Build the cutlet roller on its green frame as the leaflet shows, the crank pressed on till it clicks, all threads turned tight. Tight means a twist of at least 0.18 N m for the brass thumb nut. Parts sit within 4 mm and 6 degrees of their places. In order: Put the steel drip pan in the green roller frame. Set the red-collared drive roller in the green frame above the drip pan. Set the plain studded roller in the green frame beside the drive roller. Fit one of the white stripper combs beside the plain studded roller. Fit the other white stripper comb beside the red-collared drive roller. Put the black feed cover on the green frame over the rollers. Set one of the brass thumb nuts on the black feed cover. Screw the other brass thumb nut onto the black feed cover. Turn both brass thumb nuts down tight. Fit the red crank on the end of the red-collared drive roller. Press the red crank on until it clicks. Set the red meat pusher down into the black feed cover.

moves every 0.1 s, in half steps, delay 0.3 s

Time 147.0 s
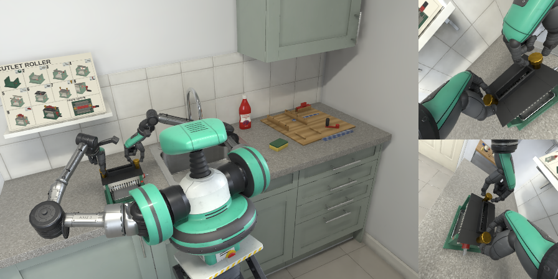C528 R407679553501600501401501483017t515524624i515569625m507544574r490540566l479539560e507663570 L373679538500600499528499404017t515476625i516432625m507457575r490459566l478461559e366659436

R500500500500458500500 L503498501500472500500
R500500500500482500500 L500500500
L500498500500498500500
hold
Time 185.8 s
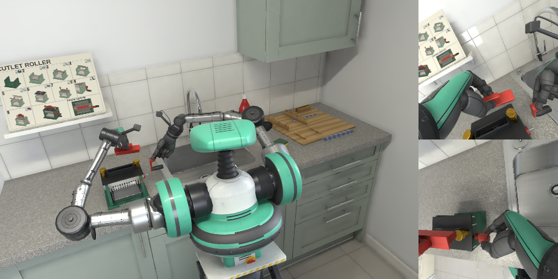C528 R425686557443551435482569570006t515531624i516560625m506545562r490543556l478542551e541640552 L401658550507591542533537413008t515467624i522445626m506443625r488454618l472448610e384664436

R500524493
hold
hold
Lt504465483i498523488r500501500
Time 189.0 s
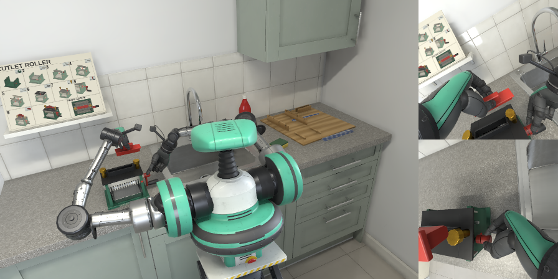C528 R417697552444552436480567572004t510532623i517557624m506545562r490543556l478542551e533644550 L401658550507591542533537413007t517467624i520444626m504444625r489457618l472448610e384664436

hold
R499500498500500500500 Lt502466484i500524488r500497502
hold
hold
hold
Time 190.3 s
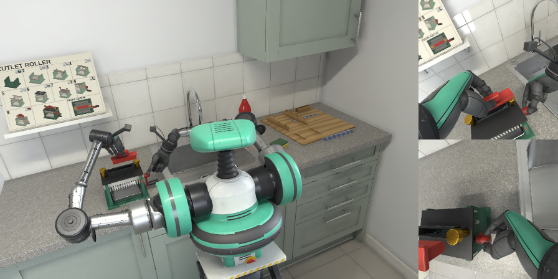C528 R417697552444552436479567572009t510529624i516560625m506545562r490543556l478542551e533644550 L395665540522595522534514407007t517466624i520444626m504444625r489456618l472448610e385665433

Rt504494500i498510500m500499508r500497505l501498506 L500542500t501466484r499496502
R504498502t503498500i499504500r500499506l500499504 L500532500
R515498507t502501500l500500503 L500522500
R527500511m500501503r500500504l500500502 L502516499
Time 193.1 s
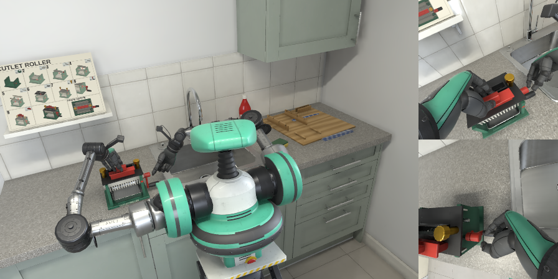C528 R424697554444553435479566572007t515531624i515562625m506543574r490540566l479539559e540644553 L393678537527595517533507406007t516466624i522444626m504444624r488454619l472448610e387666427

Rt500503500i501495500
R493500500t500503500i500495500
R492500498t500503500i500495500
R493500497t500504501i500496500
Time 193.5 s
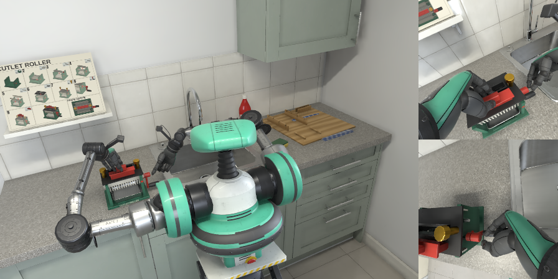C528 R424697553444553436479566572000t515534624i516556626m506543574r490540566l479539559e540644553 L393678537527595517533507406007t516466624i522444626m504444624r488454619l472448610e387666427

R493502497t500504500
R493502497t500505500
R492500498t500505499i501495499
R493500500t501507497i502491497m500500497r500500497l500500497
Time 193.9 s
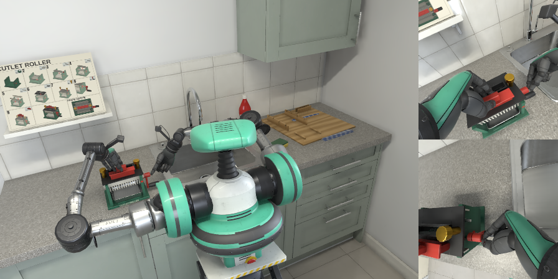C528 R423697553444553435479566572000t515538625i516552626m506543574r490540566l479539559e539644552 L393678537527595517533507406007t516466624i522444626m504444624r488454619l472448610e387666427

R492500498t501511496i502487495
R491500497t503526488i505472486m500500497
R489500495t506538478i509460474m500500497r500500497l501501498
R487498495t507538477i509460473m500500497l501501498 Lr500501500
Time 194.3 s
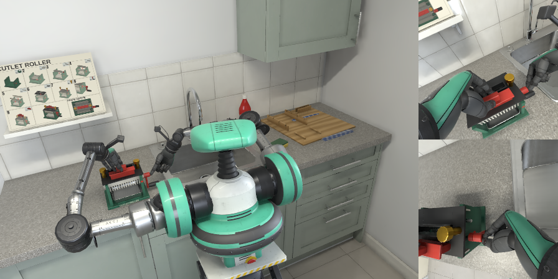C528 R422697553445553436480566572000t514540624i517552626m506543572r490540563l479539557e538644552 L393678537527595517533507406007t516466624i522444626m504444624r488454619l472448610e387666427

R485498493t508536479m500500497r500500497l501501498
R484498491t510534480m500500497r500500497l500500498
R483498490m500500497l500500498 Li497526487r500499501
R481496486t512528483i508465476m500500497r499501497l500500498
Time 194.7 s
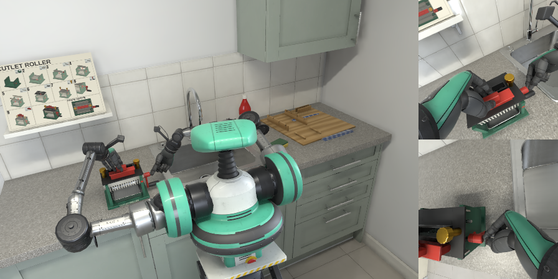C528 R422698553445553436480566572000t510546622i517549625m506544568r491540560l479540555e537644552 L394678537527595516533507406007t516466624i522444626m504444624r488454619l472448610e387666427

R483496483t511523486i506475481m500500497l500501498
R481496479t510521487i505478483m500500497
R480498478t509515492i504484489m500500497r500501497l500501498
R477496477t508507496i503491494m500500497
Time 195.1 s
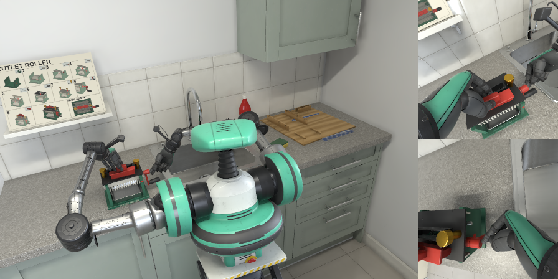C528 R421698554444553436480566572000t509556617i519536619m506545566r490541557l479540552e536645552 L394678537527595516533507406007t516466624i521444626m504444625r488454620l472448610e387666427

R476496475t507499500i501499499m500500497l500501498
Rt506492504i500507503r500501498l500501498
Rt505488506i500511504m500500498r500502499l500501499
Rm500499501r500501502l500500502
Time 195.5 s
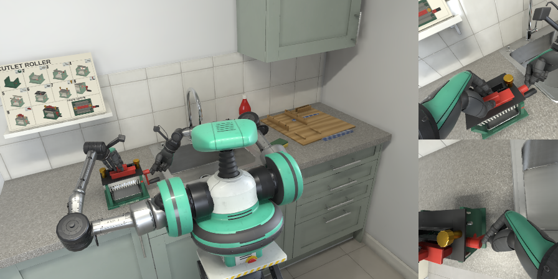C528 R421698554444553436480566572000t509554617i519536619m506546563r490542555l478542550e536645552 L394678537527595516533507406007t516466624i521444626m504444625r488454620l472448610e387666427

R475500478500500500500m500498503r500500504l501499504
Rt504493503m500498504r500499505l501498504
Rt504493503i501509504m500499504
R489498484l500499502e494490495 L495498496t498469485i498523488m500510495
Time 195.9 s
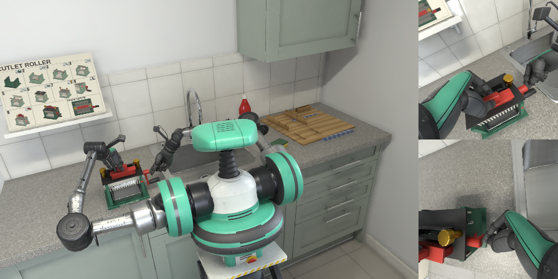C528 R421698554444553436480566572000t509549620i519539619m506545564r490543557l478542552e536645552 L394678537527595516533507406007t516466624i521444626m504444625r488454620l472448610e387666427

R506498491t503493503i501509505m500500502r500499501 L494472495t498472488i498522490m500509496
R523490498 L493450497505498504500t497474489i498521490
R537476508i501506503 L499446498516498513500t499475490i498519491m501509496r501502499
R536464514 L502462506524496517500t500476491i497517492r501503498
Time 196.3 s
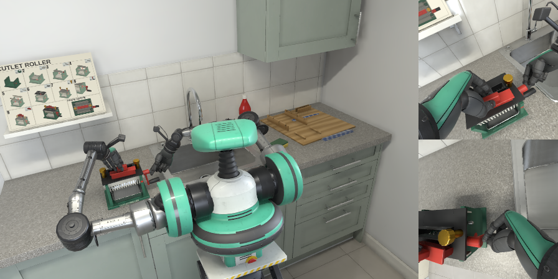C528 R422698553444552436480567572000t509547621i520544622m506544567r490541560l478540554e537644552 L393674537527595516533506406008t514467624i522445625m503443625r488452621l472448610e387666428

R523462508i501503501 L498480518526494521500m501509496
R507472503 L493494525524496520500t500476491i503515494
R498488501t502496501 L489502522520498515500t500476491m500507496r501503498
L493504515513498508500
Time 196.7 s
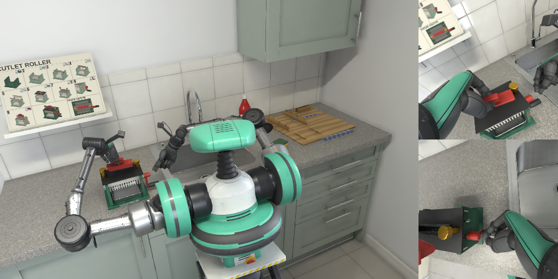C528 R427691555444553436480566572000t509545622i521546623m506544568r490541560l478540554e543641553 L392667539516594530534523409009t513468624i516445625m504443625r488452621l472448610e387666426

Lt500477492r501504498
Lm501507497
L502498499
Rt502503499i501497499m500500501r500500501l501500501
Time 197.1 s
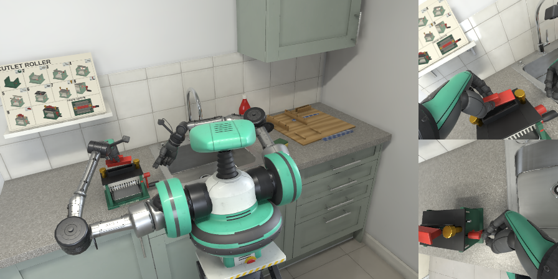C528 R427690555444553436480566572000t510543622i521548624m506544568r490541560l478540554e544641552 L391668543509592539533535412009t514468624i519445625m503443625r488452620l472448610e388666424

Rt503513495i500486493m501500500l501500500
Rt504520491i503480490m500500498r499501499l500501499
Rt504515493i504485492m500500497r499500497l500501498 L500500500
Rt505505499i505498499m500500497r500501497l500501498
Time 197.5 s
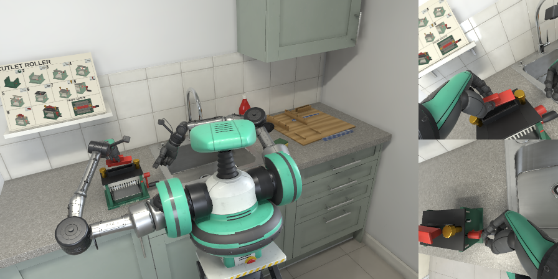C528 R427690555444553436480566572000t510544622i520546623m506544568r490541561l479540555e544641552 L391668543509592539533534412009t514468624i519445625m504443625r488453620l472448610e388666424

Rt503491504i502512505m500500497r500501497l500501498
Ri502512505m500501498
Rm500500501r499500500l501500500
Rt501495502m500500503r500499502l501499502 L500500500498498501500
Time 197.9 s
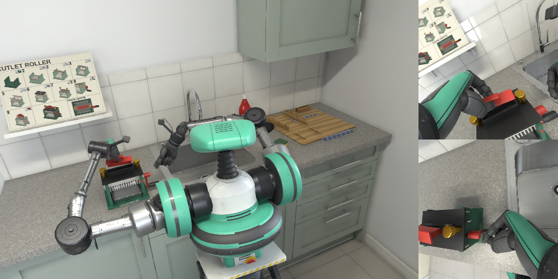C528 R427690555444553436480566572000t509550620i521540620m506544565r490542558l478541552e544641552 L391668543509592539533534412009t514468624i519445625m504443625r488453620l472448610e388666424

Rr500499503 L499502503492486503500
Rm500500502 L499504503487476502500
Rt501496502i500506502m500499508r500499507l500498506 L499508503488482501500i500514494
Rt501498502 L500514500
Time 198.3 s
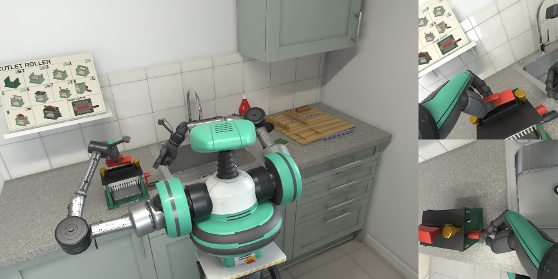C528 R427690555444553436480566572000t509544622i521547623m506544566r490541559l479541553e544641552 L391668543506593537536533413009t514468624i519445625m504443625r488453620l472448610e387666426

L501516497
Rt502501501i499501501 L501512497
Ri498500501 L506506501
Rt502501500i498499500 L509502503
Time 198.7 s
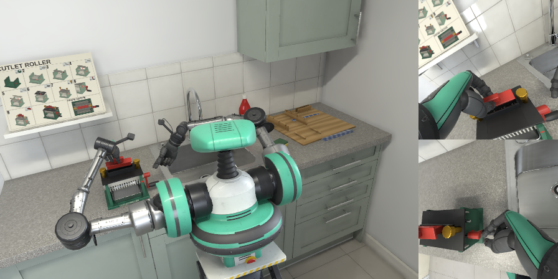C528 R427690555444553436480566572000t510541624i521553625m506543574r490540565l478539559e544641552 L390671543503594533543528414009t514468624i519445625m504443625r488453620l472448610e387666428

Rt502506498i498497498 L503504501504502492500
Rt503516494i501487494m500500497r500500498l501501498 L493506497507504485500
Rt504524489i503479489r500500497 L494506492504504488500
Rt503515494i501486494m500500497l501501497 L499502491
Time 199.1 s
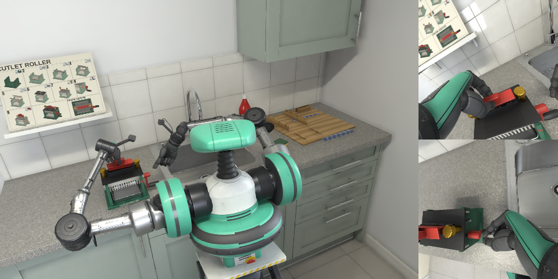C528 R427690555444553436480566572000t512542624i519553625m506543574r490540566l478539559e544641552 L391672543505594534543529414009t514468624i519445625m504443625r488453620l472448610e387666427

Rt503504499i499497499m500500497r500500497 L498502501488500494500
Rt505498501i500503501m500500497r500500497l500500498 L494504512476500490500
Rm500500497l500500498 L492510520466500487500
Rt503496501m500500497r500501498l500500498 L490514521466500487500t501477491i501513495m500506497
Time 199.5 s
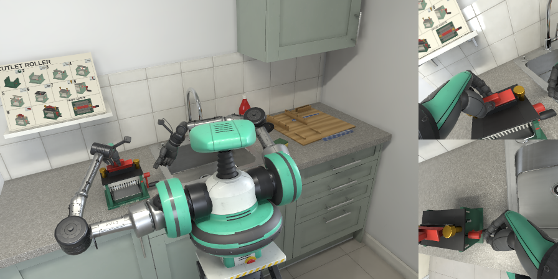C528 R427690555444553436480566572000t510551621i522545622m506544571r490541562l479540556e544641552 L391673542512594533543525413009t514468625i519445625m504443625r488453620l472448610e387666426

L495516513477500492500
Rm500500499 L497516507489500495500
Ri501504502m500500501 L501514502
Rr500500501l500500501 L500510500
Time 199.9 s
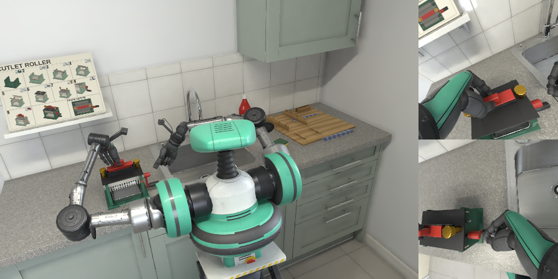C528 R427690556444553436480566572000t509548621i519548623m506544567r490541560l479540554e544641552 L389676545521597512544502410009t515468624i521445626m504443625r489453620l472448610e384666440

Rt503497501
Ri500504501 L500502500
Rt503496501
hold
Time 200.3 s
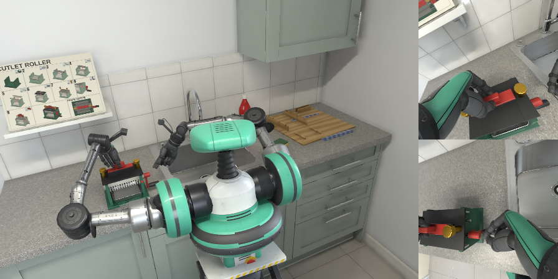C528 R427690555444553436480566572000t509548621i520548624m506544568r490541560l478540555e544641552 L389678546522597511544501410009t515468624i521445626m504443625r489454619l472448610e384666440

R502496499i501505502 Lt500483495i499510496m500505498
R509476492t502487503i500512504m500500502r500500501l501500501 L500500500t500494499i500503499m500502500r500501500
R515456483t502471504i501526505m500500504r500500502l501499502e518470490 Lt500501500i500499500m500499500r500499500l500499500
R513450474t501463502i500533502m500500506r500501503l500499504 L500498500i500498500m500498500r500498500l500498500
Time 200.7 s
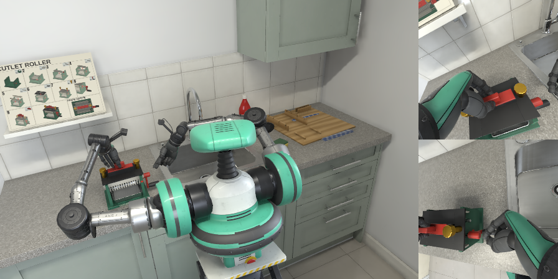C528 R427690555444553436480566572000t509548621i520548623m506544568r490541561l478540555e544640552 L389678546521597511544501410009t515468624i521445626m503443625r489454619l472448610e384666440

R509458472t501471500i499526499r500500503l500499504 Lt500501499i500498500m500498499r500497500l500497500
R504476481t502485499i498514498l500500502 Lt500502500i500498500m500498500r500497500l500497500
Ri497504499 Lt500505500i500493500m500494500r500492501l500494500
Ri497500499r500499501 Lt500509500i500487500m500489500r500485501l500488500
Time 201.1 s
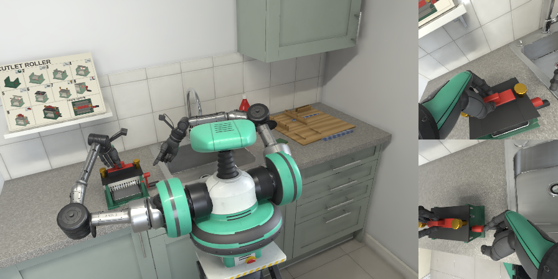C528 R430681550444553436480566572035t511513624i520582627m506544574r490542564l478539559e547635550 L389678545522597511544501410013t515470624i521442626m503441625r489453619l472446610e384666440

Rt501500500 L500496500t500513500i500483500m500485500r500481502l499483500
Rr500499501l500500501 L502480499t500515500i500482500m501483500r499479502l500479500
Ri499500500 L504462495t500513500i500485500m501485500r499479501l500483500
Rt501501501 L506448484t500507500r499484500l502489500
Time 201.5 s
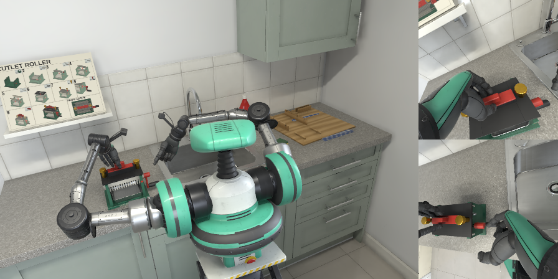C528 R430680550444553436480566572041t513508624i517585626m506544574r490541565l479539559e547634550 L389678546522597511544501410033t515479624i521430626m503430625r489438621l472434610e384666440

L509444474t500503500l501494499
Ri499499500 L511452473r500496500l500496499
Rt501501500 L508466477
L505482487l500498500
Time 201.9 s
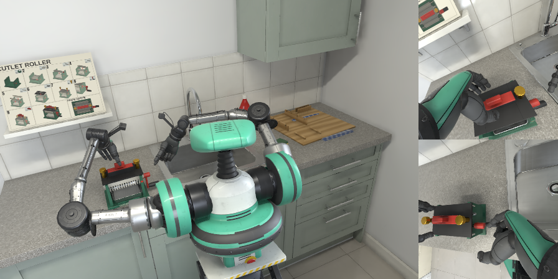C528 R430680550444553436480566572041t514509624i516585626m506544574r490540566l478539560e547634550 L390669543521597511545501410060t515490624i521416626m504416625r488417622l473416610e383665441

hold
hold
hold
L500500500
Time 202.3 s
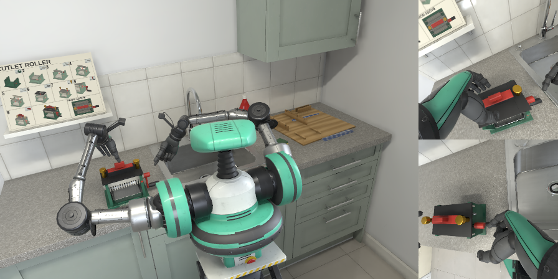C528 R430680550444553436480566572039t515510624i515584626m506544574r490540566l478539560e547634550 L391664540521597511544501410060t515491624i521416626m504416625r488415622l472413609e384664441

hold
R502498499
hold
R502498499
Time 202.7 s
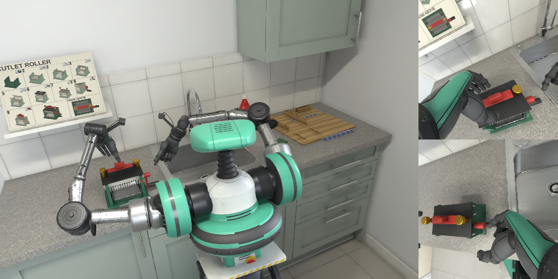C528 R430680550444553436480566572039t515510624i515584626m506544574r490540566l478539560e547634550 L391664540521597511544501410060t515491624i521416626m504416625r488415622l472413609e384664441

hold
hold
hold
hold
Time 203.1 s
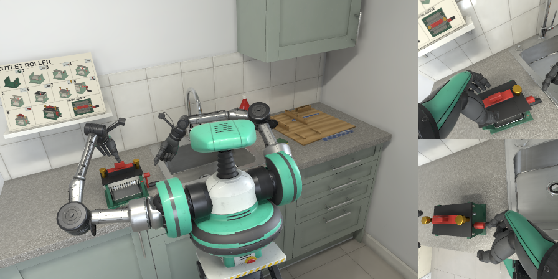C528 R430680549444553436480566572039t515510624i515584626m506544574r490540566l478539560e547634550 L391664540521597511544501410060t515491624i521416626m504416625r488415622l472413609e384664441

done
